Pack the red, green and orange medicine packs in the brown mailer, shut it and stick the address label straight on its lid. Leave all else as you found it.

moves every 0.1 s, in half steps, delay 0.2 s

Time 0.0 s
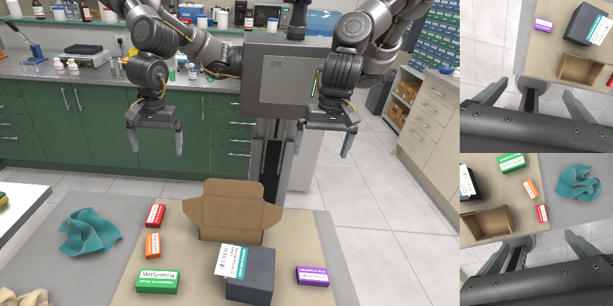C533 R453602407500600500400500505110e425509458 L561594400500600500400500505110e609491434

hold
B500500496
B500500487
B500500473
R496500503 B500500459
L495500502 B500500447
R496500504 B500500438
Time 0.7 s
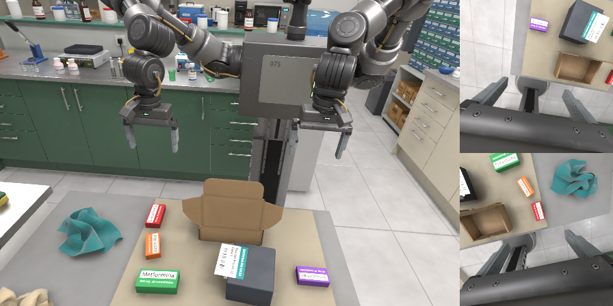C533 R444602417500600500401500514110e422509468 L552594400500600500401500514110e603491430

L496498503 B500500430
R499500502 L499498502 B500500426
B500500423
B500500423
B500500425
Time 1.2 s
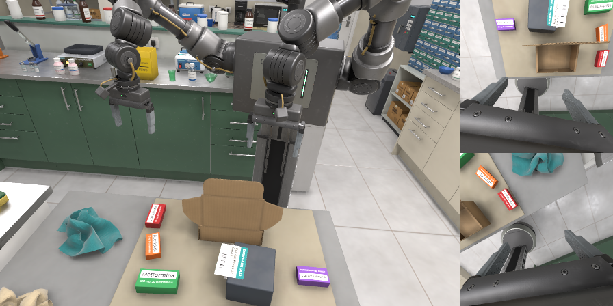C533 R424602446500600500407500537110e414509504 L524594404500600500407500537110e580491421

B500500431
B500500438
B500500448
B500500459
R504498497 L504500497 B500500472
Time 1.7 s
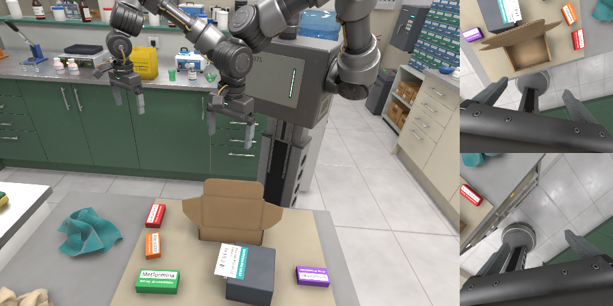C533 R411602480500600500419500558110e416509538 L499594416500600500419500558110e557491418

B500500485
R503500495 L504500497
hold
hold
hold
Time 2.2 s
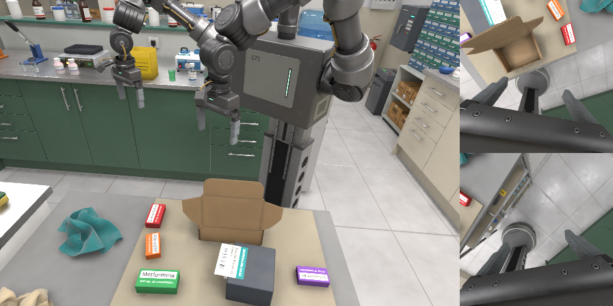C533 R410602488500600500422500563110e417509545 L494594419500600500422500562110e552491418

hold
L496500498500498500468
L482500478503482499500
L462498455507464499500
L446498433510450498500
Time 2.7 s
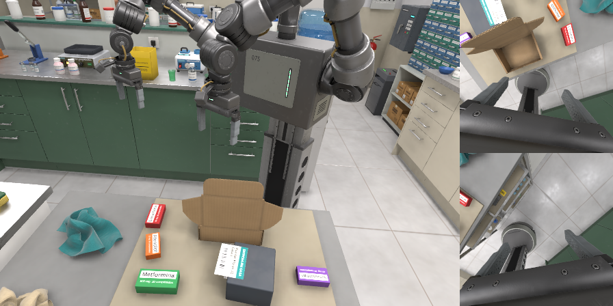C533 R410602488500600500422500562110e417509545 L491594416500600501417500555086e551492417

L434500421513440497500
L431502419513436497500
L433504422512434499500
L441514422512434499500
L450526424511434501500
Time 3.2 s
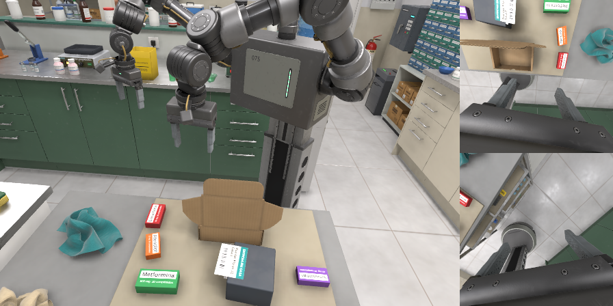C533 R410602487500600500422500562110e417509545 L476594398499599512400498508078e541506409

L460544427510434503500
L470558429512434504500e484586452
L482572433511436505500e499588444
L490584435510434507500
L493588437507434508500
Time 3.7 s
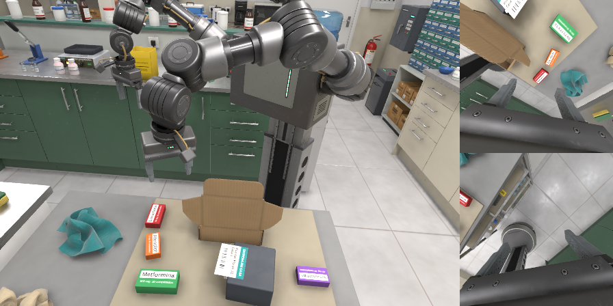C533 R410602487500600500422500562110e417509545 L466606379488597519413499450078e534528398

L493588437506436510500
L493588437505436512500
L494588435505436512500
L493588434505436512500
L492584436503438513500
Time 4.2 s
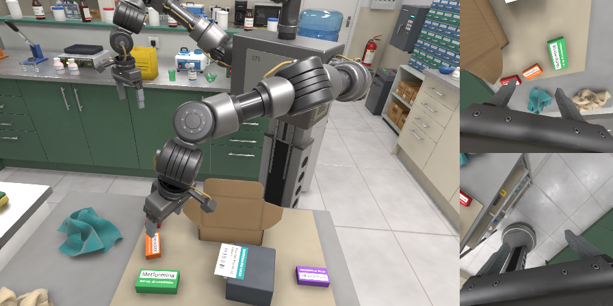C533 R410602487500600500422500562110e417509545 L464630362470594514457499410078e540549385

L494574444502446510500
L495558455500456509500
L496532476499474506500
hold
hold
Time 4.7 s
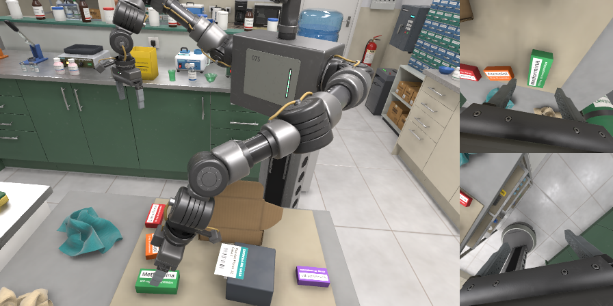C533 R410602487500600500422500562110e417509545 L463647349460592501499500400078e543565382

hold
hold
hold
L498498499
hold
hold
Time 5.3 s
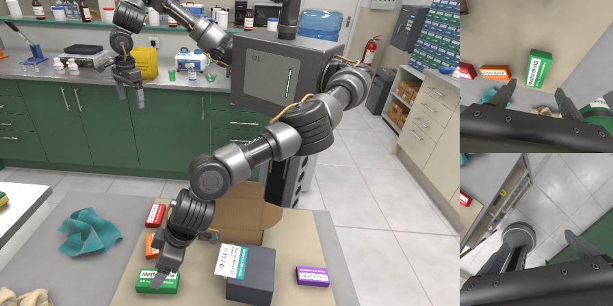C533 R410602487500600500422500562110e417509545 L463647349459591500499500400078e543565382

hold
L495524502
L492548503
L489560504
L487556503
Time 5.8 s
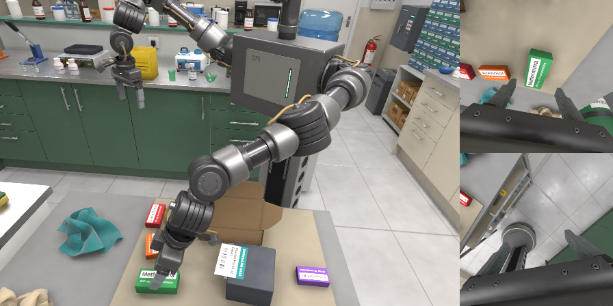C533 R410602487500600500422500562110e417509545 L462652349459591500499500400078e541569383

L490548502
L493538501
L496520500
hold
hold
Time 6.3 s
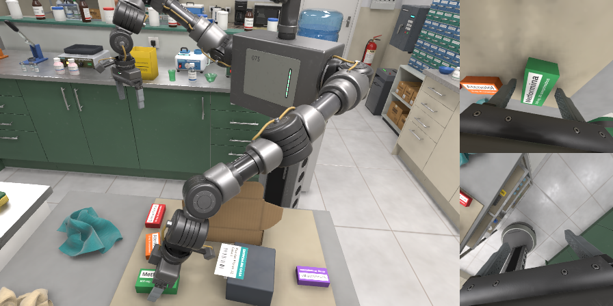C533 R410602487500600500422500562110e417509545 L460663349460591500499500400078e535579389

hold
hold
hold
L503502499
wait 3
L500500500500500500467
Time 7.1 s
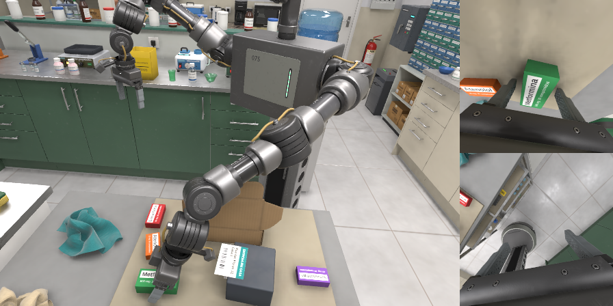C533 R410602487500600500422500562110e417509545 L460663349459591500499500400078e535579389

hold
hold
hold
hold
hold
hold
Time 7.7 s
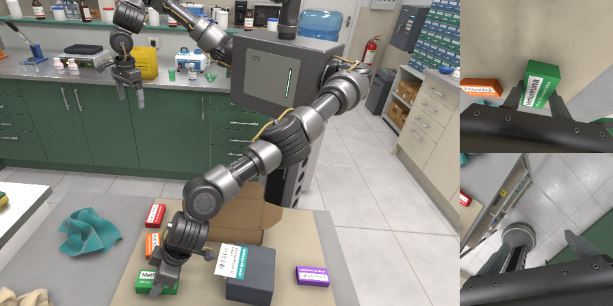C533 R410602487500600500422500562110e417509545 L460663349459591500499500400047e535579389

L500498500500500500497
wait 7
L506474501
L507448504502498501500
L497424514502488501500
L484422532500478500500
L468418547500468500500
L460426558501462498500
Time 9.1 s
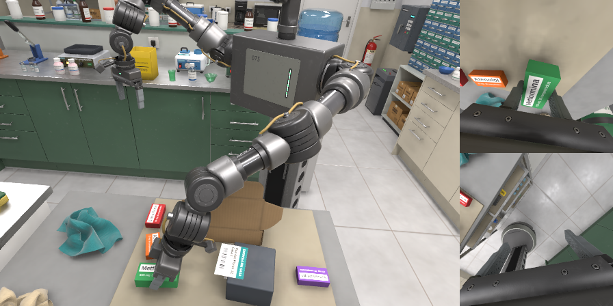C533 R410602487500600500422500562110e417509545 L460652351459591498505500400047e540567384

L461440574501458498500
L471454586500456500500
L484470595500456500500
L496484598500456500500
L505496603501456498500
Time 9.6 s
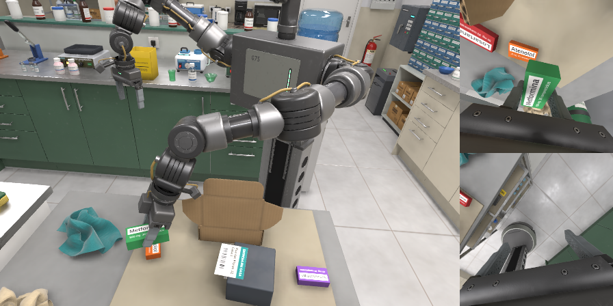C533 R410602487500600500422500562110e417509545 L451635372463591482544500410047e536558387

L515502601501456498500
L535508596500454500500e470492530
L559512585500452500500e475472528
L580516564500454500500e485458522
L596518550503456499500e491450518
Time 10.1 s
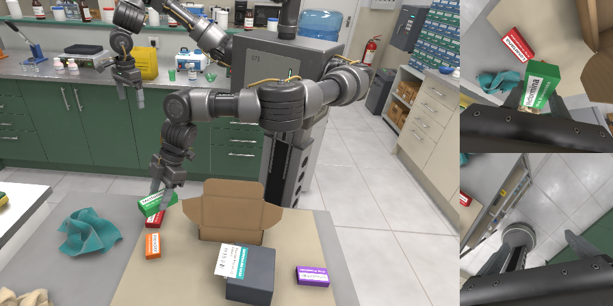C533 R410602487500600500422500562110e417509545 L456636395472591470574500432047e528555394

L606520534503454499500e497448514
L608520520502454496500e500448513
L611520497502454496500e503452513
L607518477502452496500e514458498
L588512461501458498500e525478481
